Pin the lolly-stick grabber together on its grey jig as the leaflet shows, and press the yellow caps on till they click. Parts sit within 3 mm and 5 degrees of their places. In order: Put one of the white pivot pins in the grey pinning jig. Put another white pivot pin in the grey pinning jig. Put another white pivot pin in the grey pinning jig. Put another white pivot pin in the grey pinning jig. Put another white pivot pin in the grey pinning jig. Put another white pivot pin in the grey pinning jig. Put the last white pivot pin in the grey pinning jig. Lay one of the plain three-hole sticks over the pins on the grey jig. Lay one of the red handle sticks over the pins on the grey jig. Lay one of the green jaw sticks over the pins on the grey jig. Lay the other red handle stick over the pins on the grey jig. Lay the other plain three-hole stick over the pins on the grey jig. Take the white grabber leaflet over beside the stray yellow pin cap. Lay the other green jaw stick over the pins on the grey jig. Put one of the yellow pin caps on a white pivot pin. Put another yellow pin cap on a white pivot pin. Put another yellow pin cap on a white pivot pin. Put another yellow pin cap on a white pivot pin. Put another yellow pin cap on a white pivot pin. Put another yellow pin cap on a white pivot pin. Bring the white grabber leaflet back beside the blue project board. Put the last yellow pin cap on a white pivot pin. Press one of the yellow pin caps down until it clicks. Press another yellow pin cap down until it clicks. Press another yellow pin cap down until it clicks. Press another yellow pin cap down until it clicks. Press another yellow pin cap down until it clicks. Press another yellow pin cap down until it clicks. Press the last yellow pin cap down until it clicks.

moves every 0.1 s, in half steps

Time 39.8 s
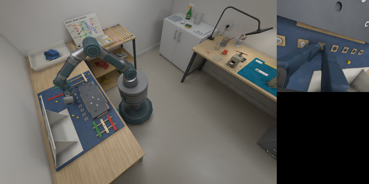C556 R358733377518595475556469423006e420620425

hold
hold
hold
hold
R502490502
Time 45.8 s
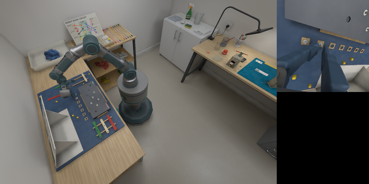C556 R350727388518595476556470423013e418620431

hold
hold
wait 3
R504506497
R503514494
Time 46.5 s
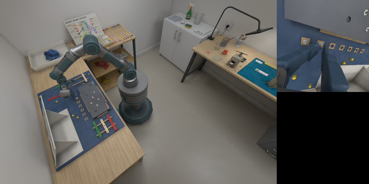C556 R351727388518595476556470423013e418620430

R503522494
R503522495
R504518497
R502514500
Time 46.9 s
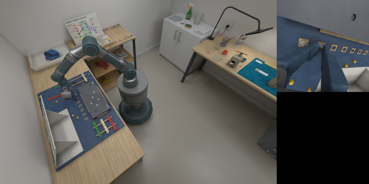C556 R351732387518595476556470423013e417621429

R502508500
R502504500
hold
R504502499500500500487
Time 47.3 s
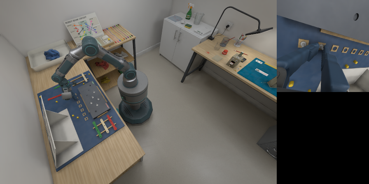C556 R351733387518595476556470423013e416622429

hold
hold
hold
hold
hold
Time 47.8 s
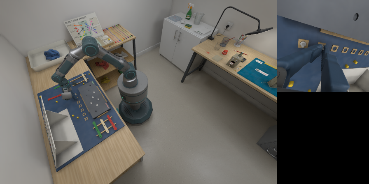C556 R351733387518595476556470423004e416622429

R502490500
R506478501
R525460505
R550452509
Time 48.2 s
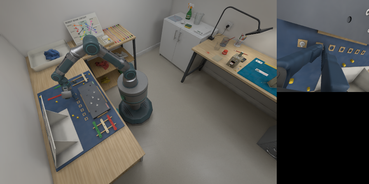C556 R354728387518595475556470423004e419620430

R572456512
R585470512
R583482513
R574490510
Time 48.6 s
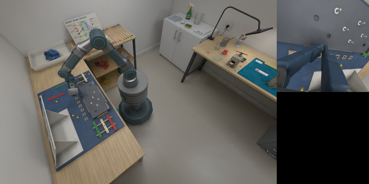C556 R369723390517595475556470423004e432611434

R558496508
R546500508
R529504506
R517506504
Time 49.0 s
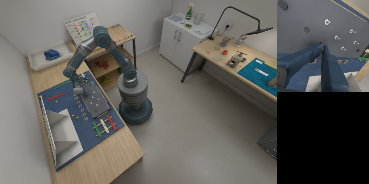C556 R377724391517595476556470423004e439608435

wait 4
R502498500
hold
hold
R502504500
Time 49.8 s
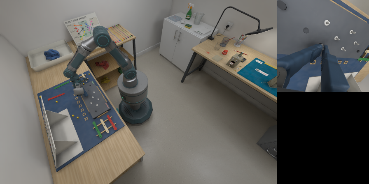C556 R378724391518595476556470423004e439608435

R502510498
R502514498
R500512500
R500508500
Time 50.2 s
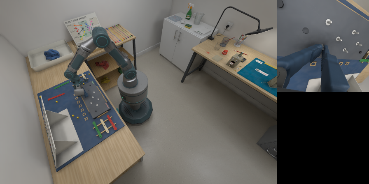C556 R377727391518595476556470423004e437609434

R502504500
hold
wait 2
R502498500500500500510
R502498500500500500507
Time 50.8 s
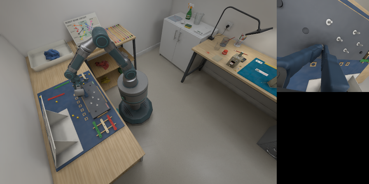C556 R378728391518595476556470423004e437609434

hold
hold
hold
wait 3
R502486502
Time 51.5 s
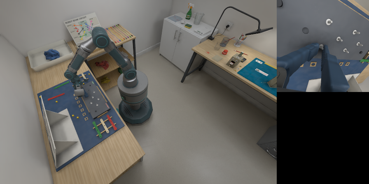C556 R378728391518595476556470423013e437609434

R500474502
R494464503
R484466504
R457478510
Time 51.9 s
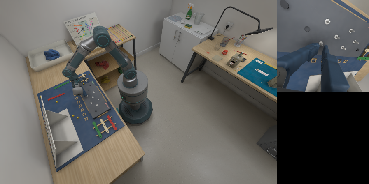C556 R376722391518595476556470423013e439608435

R428492516
R408504519
R404510522
R410512521
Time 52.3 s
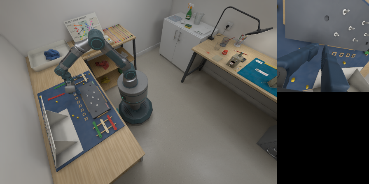C556 R359722395518595476556469423013e426614435

R422512519
R439512513
R455512510
R474512504
